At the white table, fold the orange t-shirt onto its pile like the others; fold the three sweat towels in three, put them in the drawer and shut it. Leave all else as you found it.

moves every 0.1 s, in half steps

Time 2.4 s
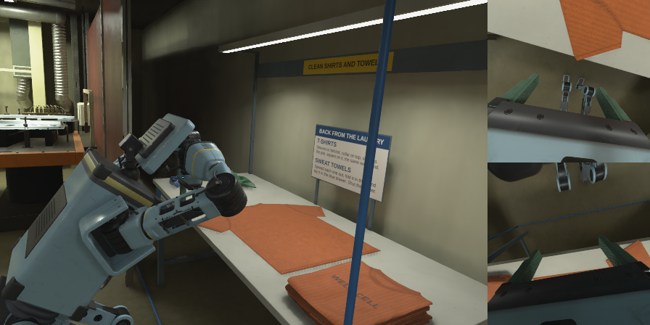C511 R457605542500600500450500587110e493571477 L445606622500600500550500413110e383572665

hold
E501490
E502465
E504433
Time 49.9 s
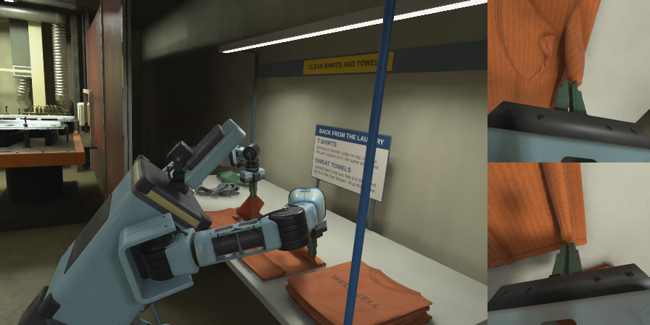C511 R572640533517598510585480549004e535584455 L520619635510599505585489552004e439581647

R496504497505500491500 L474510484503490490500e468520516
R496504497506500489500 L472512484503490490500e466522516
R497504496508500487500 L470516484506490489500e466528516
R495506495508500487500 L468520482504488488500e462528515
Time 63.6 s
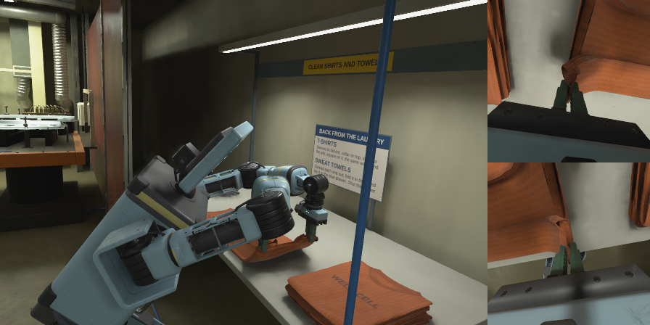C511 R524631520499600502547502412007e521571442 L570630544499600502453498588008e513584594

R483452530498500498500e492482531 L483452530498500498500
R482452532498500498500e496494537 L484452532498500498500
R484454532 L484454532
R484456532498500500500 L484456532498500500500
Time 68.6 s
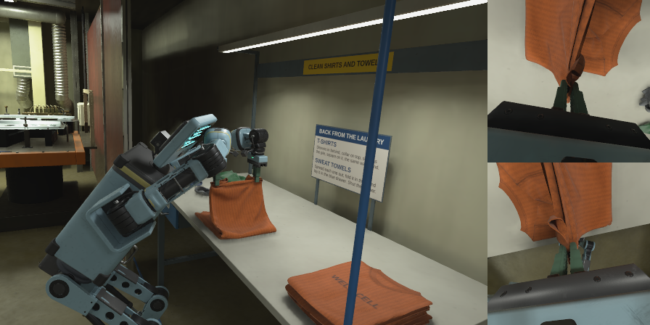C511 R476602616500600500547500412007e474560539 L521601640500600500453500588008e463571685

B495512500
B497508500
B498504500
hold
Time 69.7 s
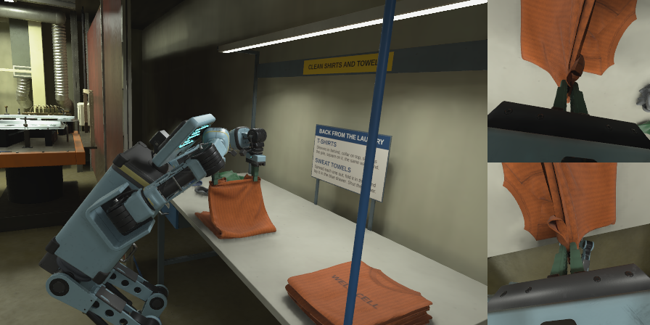C511 R474602619500600500547500412007e472560543 L519601643500600500453500588008e461571688

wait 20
L500502500
R500502500e502496500 Le500498502
Re502492498
Re502488498 L500500500e498488502
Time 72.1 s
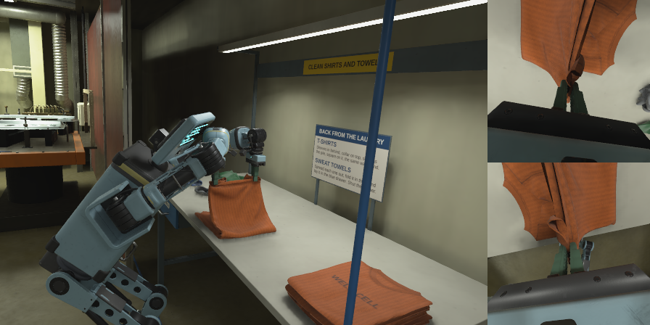C511 R474603619500600500547500412007e472559543 L519602643500600500453500589008e461571689

Re502486498 Le497486504
Re502482498 Le497482504
R500502500e504480498 Le497480504
Re504478498 Le497480506
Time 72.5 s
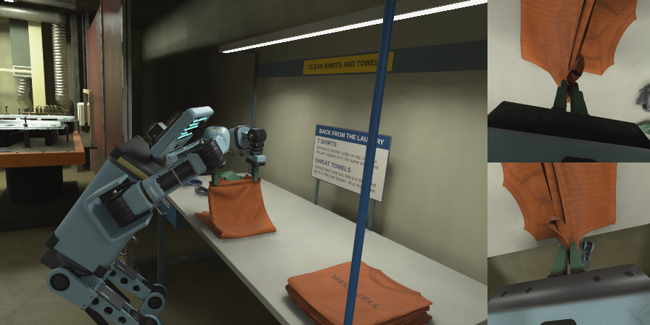C511 R474603619500600500547500412007e473555542 L519602643500600500453500588008e460567689

Re504476498 Le497478506
Re504476498 L500502500e497476504
Re502476500 Le497476504
R500500500e502476500 Le498478504
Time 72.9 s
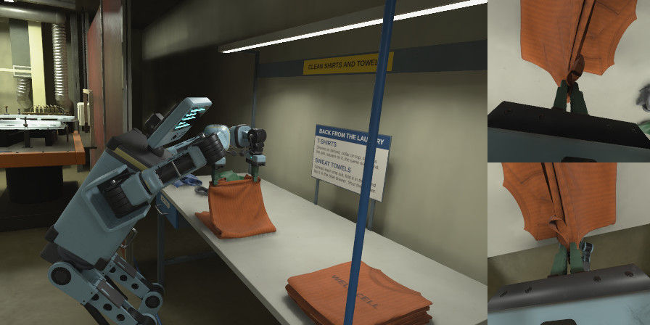C511 R474603619500600500547500412007e473550542 L520602643500600500453500588008e459562690

Re502476500 L498500500e498478504
R500498500e502478500 Le498478504
Re502482500 L500500500e498482502
Re500484500 Le498484500
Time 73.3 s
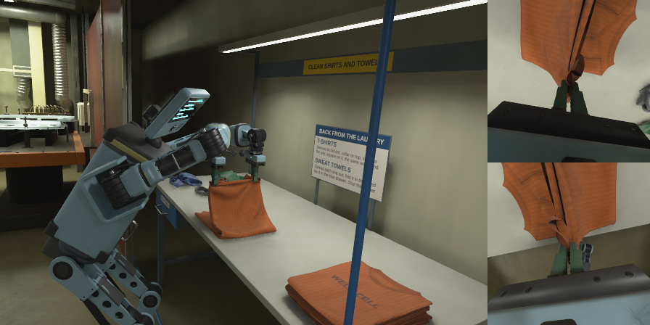C511 R474603619500600500547500412007e474545542 L520602643500600500453500588008e459557691

Re500488500 L500498500e498488500
R500498500 Le500492500
hold
hold
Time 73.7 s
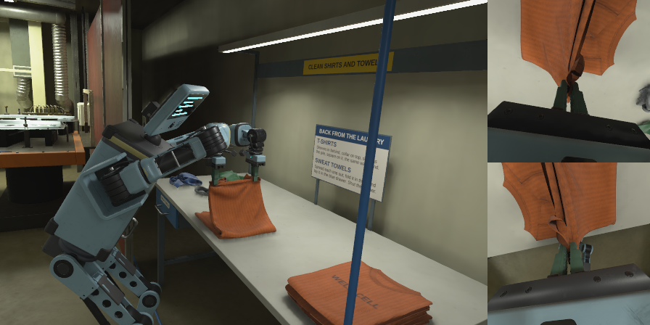C511 R474603619500600500547500412007e474543542 L520602643500600500453500588008e459556691

hold
hold
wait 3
R500498498 L500500498 B500501500
R501498494 L501500494 B499503500
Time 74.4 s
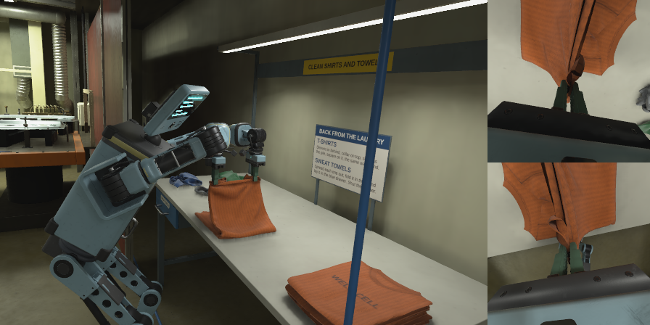C511 R474602618500600500547500412007e474543542 L520602643500600500453500588008e459556691

R503500492 L503500490 B499504500
R505500489 L505498489 B498505500
R504500485 L506498485 B498507501
R506500483 L506500481 B498509501
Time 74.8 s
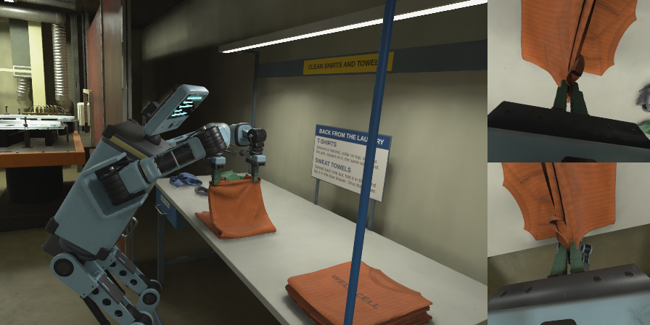C511 R474602618500600500547500412007e474543542 L519601643500600500453500588008e459556691

R508500483 L506500481 B498510501
R508500479 L510500481 B497510501
R509500475 L509498477 B496511501
R509498473 L509498473500502500500 B496513500
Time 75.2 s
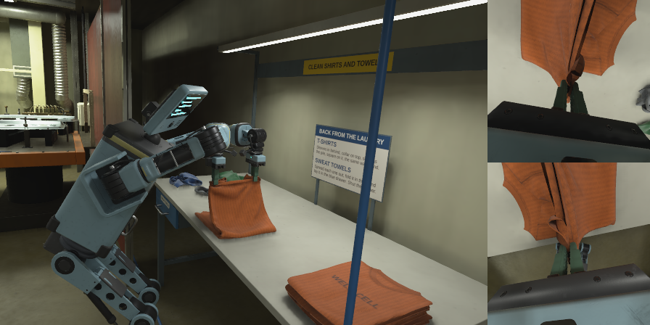C511 R474603618500600500547500412007e473543542 L519601643500600500453500588008e460555692

R509498473 L511498473 B496514500
R511500473 L513500472 B496515501
R513500470 L513500470 B496515501
R512500468500502500500 L510500467 B496515501
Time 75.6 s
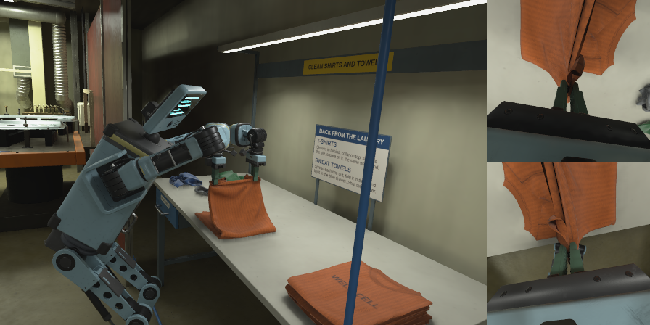C511 R474602618500600500547500412007e472543542 L520602643500600500453500588008e460555693

R512500466 L512500466 B496516501
R513500468 L512500466 B496516501
R513500468 L513500468 B496516501
R513500468 L513500468 B495516501
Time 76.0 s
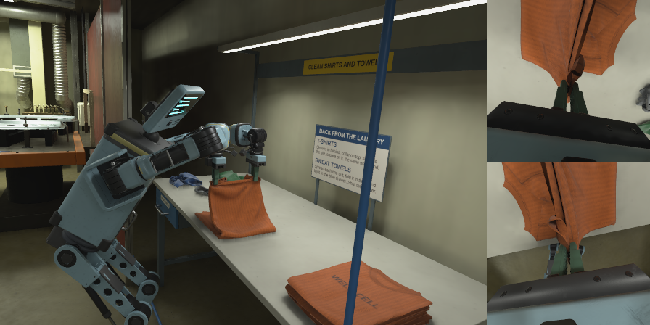C511 R474603619500600500547500412007e471544542 L520602643500600500453500588008e460556693

R512498466 L512498466 B495516501
R511498469 L513498468 B496516501
R511500469 L513500468 B496515501
R511502471 L513502470500502500500 B496515501
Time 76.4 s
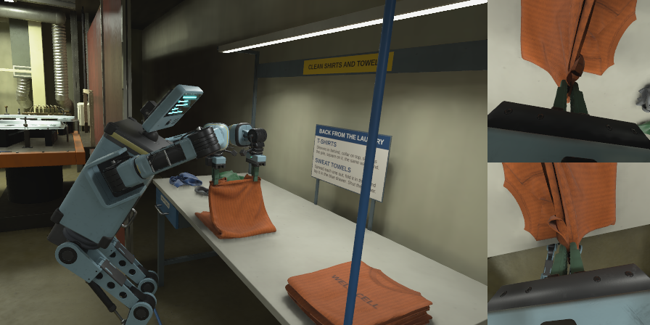C511 R474603619500600500547500412007e469544542 L520602643499600500453500588008e460556692

R511500473 L511500471 B496514501
R509498473 L509498473 B496513501
R509500475 L509498475 B497512501
R510500477 L510500477 B497511501
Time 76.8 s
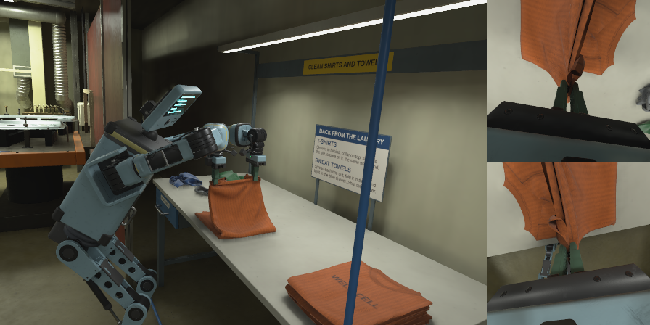C511 R474603619500600500547500412007e466545542 L519601643500600500453500588008e459556691

R508500479 L510500479 B497510501
R506500483500502500500 L506500483 B497509500
R505498485e495494488 L505498485 B498508500
R505500487 L505500487 B499506500
